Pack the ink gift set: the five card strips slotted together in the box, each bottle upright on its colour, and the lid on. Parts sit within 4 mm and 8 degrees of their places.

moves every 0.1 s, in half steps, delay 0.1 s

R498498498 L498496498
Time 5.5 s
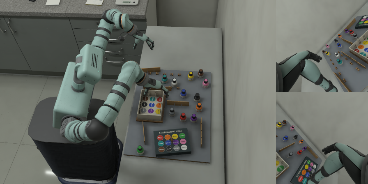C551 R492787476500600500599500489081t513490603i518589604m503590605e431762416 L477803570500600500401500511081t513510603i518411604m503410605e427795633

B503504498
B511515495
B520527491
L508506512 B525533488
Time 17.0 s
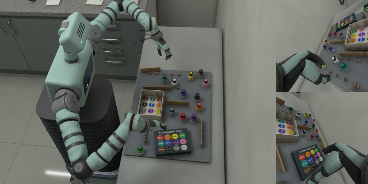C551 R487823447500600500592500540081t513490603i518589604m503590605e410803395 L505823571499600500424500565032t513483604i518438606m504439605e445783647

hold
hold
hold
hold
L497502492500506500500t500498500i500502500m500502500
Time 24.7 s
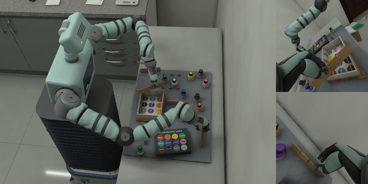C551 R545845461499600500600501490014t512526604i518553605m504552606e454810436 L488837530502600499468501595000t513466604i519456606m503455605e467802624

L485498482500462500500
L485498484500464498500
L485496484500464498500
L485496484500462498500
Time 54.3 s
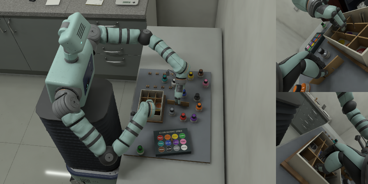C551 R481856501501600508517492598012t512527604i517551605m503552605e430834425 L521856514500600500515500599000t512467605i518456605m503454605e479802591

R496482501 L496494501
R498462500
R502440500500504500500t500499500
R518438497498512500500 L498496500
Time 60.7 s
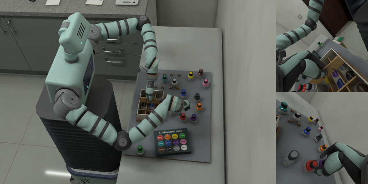C551 R526846489500600500580500559020t513517605i513562605m505536562e449819435 L482842511498600493511507599000t511467604i517456605m504454605e477792608

R496520499
R496514499
R498506500 Lt502489496m500504498
hold
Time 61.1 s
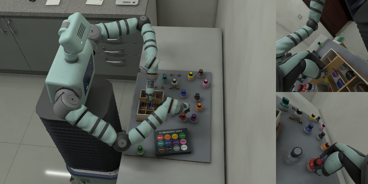C551 R526851489500600500580500559020t513517605i513562605m505537562e447822435 L482842511498600493511507599000t511467604i517456605m504454605e477792608

R498498500
hold
hold
L498496500498494500500
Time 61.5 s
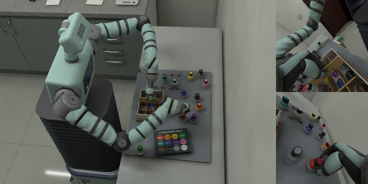C551 R526852489500600500580500559020t513517605i513562605m505537562e447822435 L482842511498600493511507599000t512467604i517456605m503455605e477792608

L498496500498490500500
L496496501
hold
hold
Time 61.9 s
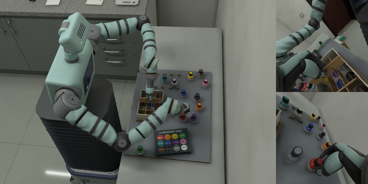C551 R526852489500600500580500559020t513517605i513562605m505537562e447822435 L482842511498600492506508599000t512467604i517456605m503455605e477791609

L498504500
L498510500
L498514500502502502500
L498516500
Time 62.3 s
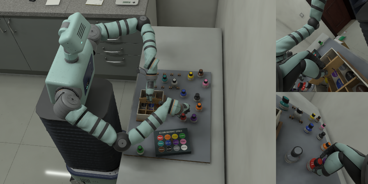C551 R526852489500600500580500559020t513517605i513562605m505537562e447822435 L482844511498600493507508599000t512467604i517456605m503455605e476792609

L498522498500500500500
L498526498
L496528501
L498528500
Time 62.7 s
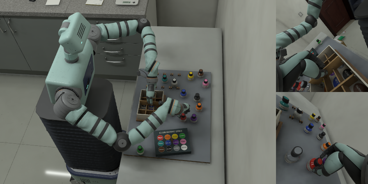C551 R526852489500600500580500559020t513517605i513562605m505537562e447822435 L482850511497600493507507599000t512467604i517456605m503455605e476796608

L498522500
L498516500
L498508500
L496502501
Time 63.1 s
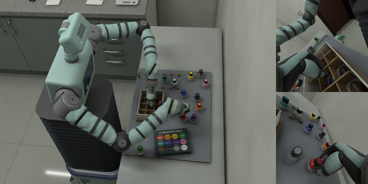C551 R526852489500600500580500559020t513517605i513562605m505537562e447822435 L482855511497600493507507599000t512467604i517456605m503455605e476799608

L496500501
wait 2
Rt500504500i500498500 Lt502492497i500506498m500503499
Rt500506500i500496500 Lt501497499i500502499m500501499
Rt500506500i500496500 Lt500501500i500499500m500499500
Rt500506500i500496500 Lt500501500
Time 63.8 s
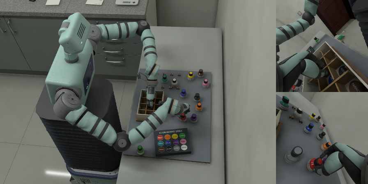C551 R526852489500600500580500559018t513518605i513561605m505536562e447822435 L482855511497600493507507599000t512467604i517456605m503455605e476800608

Rt500505500i500496500 Lt500502500i500498500m500498500
Rt500505500i500496500 Lt500502500i500497500m500497500
Rt500503499i500498500 Lt500506500i500493500m500494500
Rt501510497i501491498m500500499 Lt501505500m500495500
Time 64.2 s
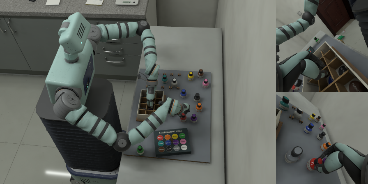C551 R526852489500600500580500559010t513524605i513557606m505536562e447822435 L482855511497600493507507599004t512469604i517454605m503452605e476800608

Rt501517494i502484495m500500497
Rt502519493i503481493
Rt502519493i503480493m500500497 L498496500
R498494500m500500497 L498488500
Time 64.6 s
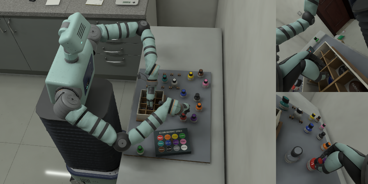C551 R526852489500600500580500559007t513526604i513556605m505537560e447822435 L482855511497600493507507599014t512474604i517448605m503448605e476800608

R498492500 L498474500i501500500
R498482500m500500497 L498454500500498500500
R496470501 L501438506500494500500
R489448508 L511446533502484500500
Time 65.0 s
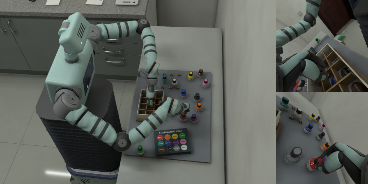C551 R526851489500600500580500559007t513526604i513556605m505537557e448821435 L482850511497600493507507600014t512474604i518448605m503447605e476796608

R482430517m500500498 L526464559504474497500
R471430535 L532478574504470497500e473466559
R457442549 L535488579502468500500e467470560
R447456561m500501498 L535494579502466502500
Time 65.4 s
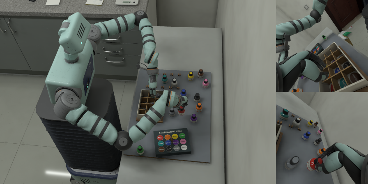C551 R522838493500600500580500559007t513527604i513556605m505537554e450816434 L487842522500600495489505599014t512474604i518448605m503447605e472788619

R440472568e511500520 L535496577504468501500
R437484573e510506527 L534496575504468499500
R433492576e511506529 L536498575504468499500
R432494578e512504535 L537496577506468499500
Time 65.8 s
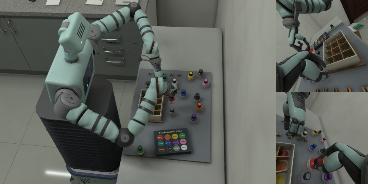C551 R510832508501600500581500559008t513527604i513556605m505538553e452815437 L496841540500600496465503593014t512474604i518448605m503447605e464783631

R435498573 L532498574504468501500
R452508552 L526498559504474501500
R470518529 L519496542504482499500
R487512510 L511496520502490500500
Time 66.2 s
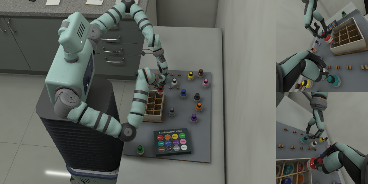C551 R498832522501600500581500559008t513527604i513556605m505538553e454816444 L502841555500600499446501584014t512474604i518448605m503447605e456779638

hold
R498496498
hold
hold
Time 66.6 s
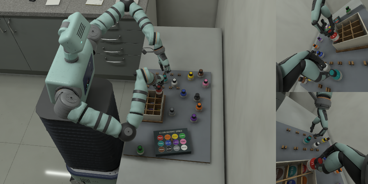C551 R495835525500600500580500559008t513527604i513556605m505538553e454817445 L505841559500600500440500580014t512474604i518448605m503447605e455779639

hold
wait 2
R497498494 L497496494
hold
hold
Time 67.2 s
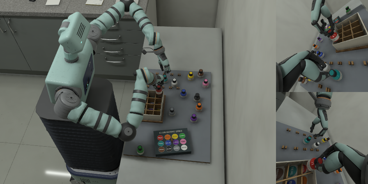C551 R495835525500600500580500559008t513527604i513556605m505538553e454817445 L505841559500600500441500580014t512474604i518448605m503447605e455779639

R498496498
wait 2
Lt500504501i499494501m500503498
Lt500515502i498482502m501512488
Lt500527501i497471501m501515474
Lt501531499i496470498m501512465
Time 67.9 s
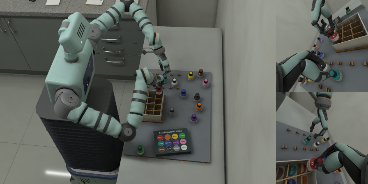C551 R495835524500600500580500559008t513527604i513556605m505538553e454817445 L505841559500600500441500580019t512478605i517442606m504452602e455779639

Lt500524497i496479496m501504473
Lt500514497m501502485
Lm501501494
Lm500500495
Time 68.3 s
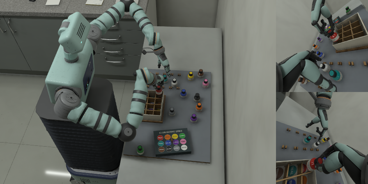C551 R495835524500600500580500559008t513527604i513556605m505538553e454817445 L505841559500600500441500580056t513507604i513413605m505463568e455779639

hold
R498498498 Lt500493501i500503501
R495508497 L498498498t500487501i500508501
R495518495502500500500 L498500498t500484501i500512501
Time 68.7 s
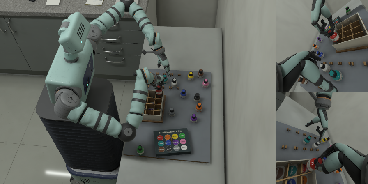C551 R495835524500600500580500559008t513527604i513556605m505538553e454817445 L505841559500600500441500580061t512510603i513411604m505463562e455779639

R497524496 L498502498t500487500i500512500
R500526500 Lt500488500i500507499
R498530500 L498500498t500488500i500507499
R496536499 L498502498t500492500i500511500
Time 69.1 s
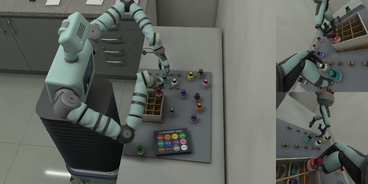C551 R495839524500600501580500559008t513527604i513556605m505538553e451821445 L505842559500600500441500580037t513494604i513426606m505463562e455779639

R498536498 Li500511500
R498532498 L498500498t500498500i500505500
R498522498 L498500498t500501500i500501500
R500512498 L498500498t501495499i501506499m500500499
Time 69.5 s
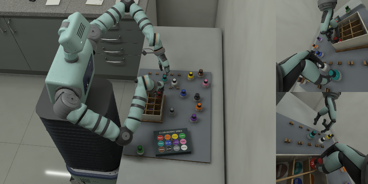C551 R495848524500600501580500559008t513527604i513556605m505538553e448826444 L505843559500600500441500580023t513485604i513436605m505463562e455780639

R498506500 L498500498t500499500i500502500m500500501
R498502498 L498500498t500496499i500505499m500501500
L498502498t501490498i501510498m500500498
L500502500t500501500i500499500m501500500
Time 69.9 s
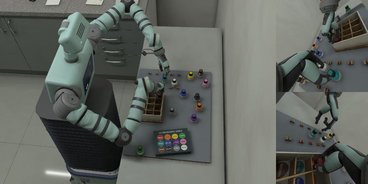C551 R495851524500600501580499559008t513526604i513556605m505538553e448827445 L505843559500600500441500580019t513482604i513439605m505463562e456780639

L500506500t500503501m500500501
L498514498
L498522498
L498526498
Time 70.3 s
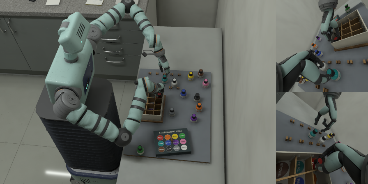C551 R495851524500600501580499559008t513526604i513556605m505538553e448827444 L505846559500600500441500580018t513482604i513439605m505464562e456781639

L498522498
L498516498
L498508498
L498502498
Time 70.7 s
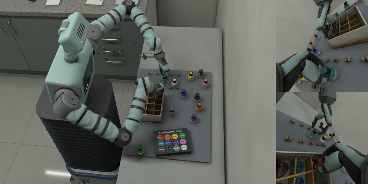C551 R495851524500600501580499559008t513526604i513556605m505538553e448827444 L505851559500600500441500580019t513483605i513438605m505464563e457785638

hold
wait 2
Rt501509497i501490497 Lt500494500i500504500
Rt500501500i500499500
Rt500499500i500501500 Lt500494500
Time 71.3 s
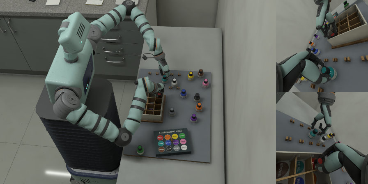C551 R495851524500600501580499559008t513526604i513556605m505538553e448827444 L505852559500600500441500580018t513482605i513439605m505464563e457785638

Rt500499500i500502500 Lt500495500i500504500
Rt500499500i500503500 Lt500496500i500504500
Rt500498500i500504500 Lt500496500
Ri500504500 Lt500497499
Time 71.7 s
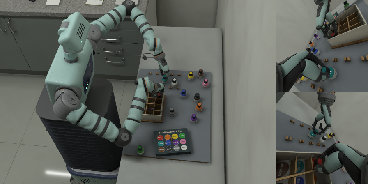C551 R495851524500600501580499559012t513523605i513557605m505538553e448827444 L505852559500600500441500580010t513476605i513443605m505464563e457785638

Rt500499499i500505500 Lt501490497i501510498m500500498
Lt501483494i502516495m500500497
Ri500505501 Lt501482494i502518494
R498494500 Lt502481493i503519493m500500497
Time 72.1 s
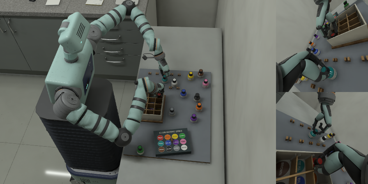C551 R495851524500600501580499559014t513522604i513559605m505538553e448827444 L505852559500600500441500580008t513474604i513444605m505464560e457785638

R498486500i500505500 L498496500t502482494m500500497
R500468500i500504500 L498488500
R500446498 L498478498m500500497
R507442481t500498500i500500501m500500502 L495464495500498498500
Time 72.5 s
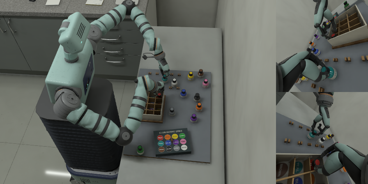C551 R496846524500600501580499559016t513522604i513563605m505538553e449825445 L505851559500600500441500580007t513474604i514445605m505464557e456784638

R520452458t500498501i500496500m500499505 L492444491500492498500
R531470440m500498506 L487434480500490500500m500500498
R539486429m500499506e491494467 L478436467500490500500
R544496424m500500505e487500468 L470446454500488500500
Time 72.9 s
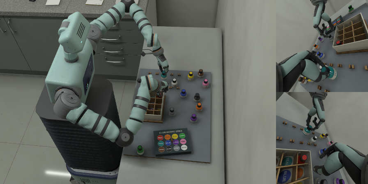C551 R501838515500600501580500560016t512520605i513560605m505536558e451819439 L503839556500600500436501577007t513474604i514445605m505464555e456780639

R544500424i499499500e487496470 L462460441500488500500m500499498
R535506438498500500500e488498478 L457474432500488500500
R520514460m500500501 L454484426500486502500
R509514480m500500501 L451492423500486502500
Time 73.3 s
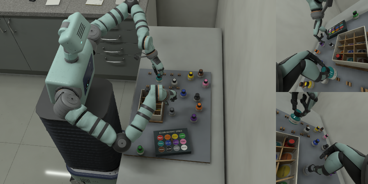C551 R510839500499600500580500560015t512520605i513559605m505536561e448819433 L495832543500600500429500570008t513474604i514445605m505463553e462777633

L449496423500488500500
L457504436500488498500
L473514460498490500500
L485514480
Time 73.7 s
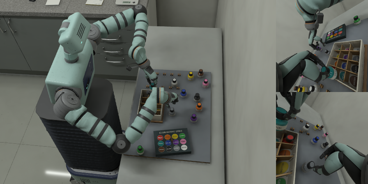C551 R511841499500600500580500560015t512520605i512559605m505536562e447820432 L487832529501600500423500564008t513474604i514445605m505463553e473779618

L493506495
Lt503481494
hold
hold
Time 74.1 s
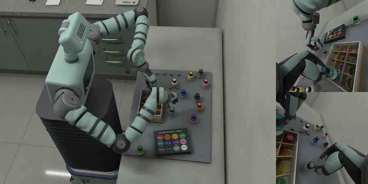C551 R511841499500600500580500560015t512520605i512559605m505536562e447820432 L485835526500600500422500563008t513474604i514445605m505463553e474781615

R498498498
hold
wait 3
R498496500
R498496502
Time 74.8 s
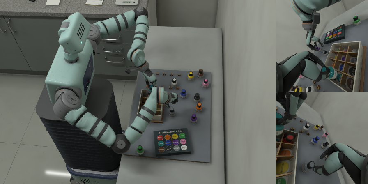C551 R511841499500600500580500560015t512520605i512559605m505536562e447820432 L485835526500600500422500563008t513474605i514445605m505463553e474781615

L498498502
hold
hold
hold
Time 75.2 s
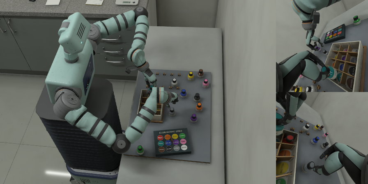C551 R511841499500600500580500560015t512520605i512559605m505536562e447820432 L485835526500600500422500563008t513474605i514445605m505463553e474781615

R498516500t500497500i500503500 L496508501502500498500
R498534500 L496520503t503482493
R498536500i500502500 L498524502
R498532500 L499524504
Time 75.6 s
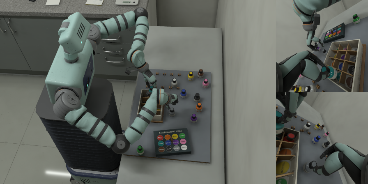C551 R511844499500600500580500560017t512519605i512560605m505536562e446822432 L485836527501600500422500563008t513474605i514445605m505463553e474783615

R498524500 L498530502e500520498
R498514500 L496536501e501522494
R498508500 L498536498
L498532498
